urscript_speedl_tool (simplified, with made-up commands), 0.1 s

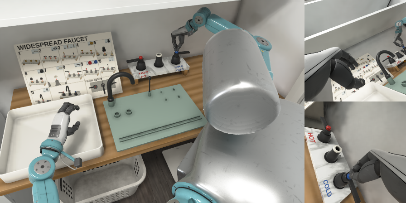R 144 560 1010, 0 100 0, -75 -1 66, 0, tips 14 42 124, 21 50 126, 4 49 124. L -265 561 508, 15 52 84, 8 84 -53, 40, tips 15 -19 124, 21 -75 125, 4 -74 125. Base. Camera 709, 1 69 73, 100 -2 0

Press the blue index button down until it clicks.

right: speedl(in_tool([0.001, 0.003, 0.033, 0.00, 0.00, 0.00]), a=5)
right: rq_move(254)
right: set_thumb([-0.005, -0.010, 0.003])
right: set_index([0.000, 0.000, 0.000])
right: set_middle([0.000, 0.000, 0.000])
left: speedl(in_tool([0.000, 0.000, 0.000, 0.00, 0.00, 0.00]), a=5)
left: rq_move(148)
left: set_thumb([0.000, 0.000, 0.000])
left: set_index([0.000, 0.000, 0.000])
left: set_middle([0.000, 0.000, 0.000])
set_base([0.000, 0.000, 0.00])
